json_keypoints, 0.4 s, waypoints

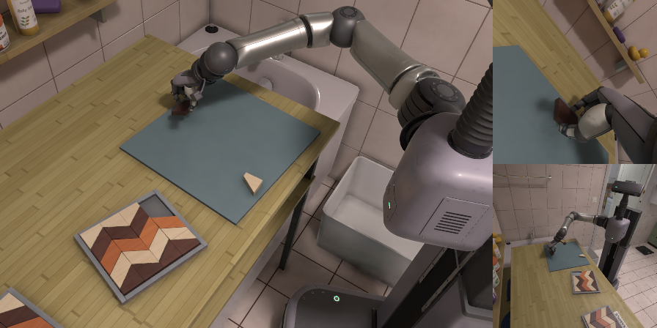R 599 -271 853, -1 0 -100, 91 -40 -1, 14, tips 12 19 104, 13 56 106, 6 37 59, -8 34 52. Base. Camera 350 564 1618, 6 -66 -75, -98 -18 8
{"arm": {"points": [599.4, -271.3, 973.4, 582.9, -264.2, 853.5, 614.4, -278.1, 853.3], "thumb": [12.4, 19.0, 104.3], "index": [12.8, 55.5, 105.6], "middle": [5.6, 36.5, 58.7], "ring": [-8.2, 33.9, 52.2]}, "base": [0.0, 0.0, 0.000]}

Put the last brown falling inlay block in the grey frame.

{"arm": {"points": [600.2, -192.6, 986.7, 582.9, -179.5, 868.3, 598.7, -191.6, 866.3], "thumb": [13.3, 31.4, 101.6], "index": [14.4, 43.9, 102.5], "middle": [5.6, 36.6, 54.4], "ring": [-8.2, 33.9, 49.2]}}
